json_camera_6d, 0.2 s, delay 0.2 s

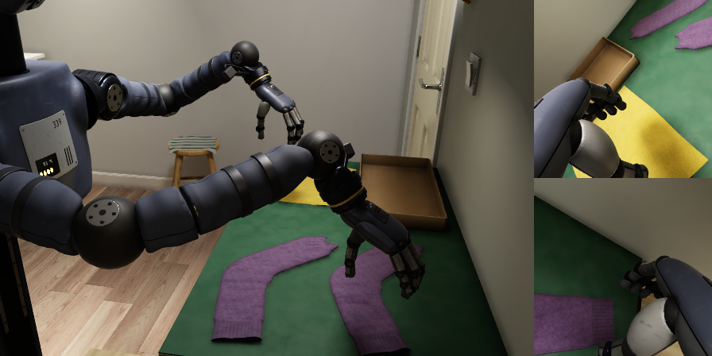R 177 156 779, -2 92 39, 94 16 -31, 73, tips 15 3 125, 21 90 125, 4 92 125, -12 92 122, -28 95 107. L 24 -105 1263, -2 92 39, -87 -21 45, 74, tips 15 -3 125, 21 -90 126, 4 -92 125, -12 -92 122, -28 -95 107. Base. Camera 1360, 1 -92 -39
{"right": {"position": [0.177, 0.156, 0.779], "rotation": [0.349, -0.363, 0.864, 0.937, 0.157, -0.313], "gripper": 0.073, "thumb": [0.015, 0.003, 0.125], "index": [0.021, 0.090, 0.125], "middle": [0.004, 0.092, 0.125], "ring": [-0.012, 0.092, 0.122], "little": [-0.028, 0.095, 0.107]}, "left": {"position": [0.024, -0.105, 1.263], "rotation": [-0.497, 0.331, -0.802, -0.868, -0.206, 0.452], "gripper": 0.074, "thumb": [0.015, -0.003, 0.125], "index": [0.021, -0.090, 0.126], "middle": [0.004, -0.092, 0.125], "ring": [-0.012, -0.092, 0.122], "little": [-0.028, -0.095, 0.107]}, "base": [0.000, 0.000, 0.000]}

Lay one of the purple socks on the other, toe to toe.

{"right": {"position": [0.186, 0.168, 0.777], "rotation": [0.350, -0.362, 0.864, 0.936, 0.158, -0.313], "gripper": 0.052, "thumb": [0.015, 0.013, 0.124], "index": [0.021, 0.079, 0.125], "middle": [0.004, 0.080, 0.125], "ring": [-0.012, 0.080, 0.122], "little": [-0.027, 0.084, 0.110]}, "left": {"position": [0.065, -0.058, 1.261], "rotation": [-0.550, 0.318, -0.772, -0.835, -0.218, 0.505], "gripper": 0.051, "thumb": [0.015, -0.015, 0.124], "index": [0.021, -0.080, 0.126], "middle": [0.004, -0.082, 0.125], "ring": [-0.012, -0.080, 0.122], "little": [-0.027, -0.084, 0.110]}, "base": [0.000, 0.000, 0.000]}
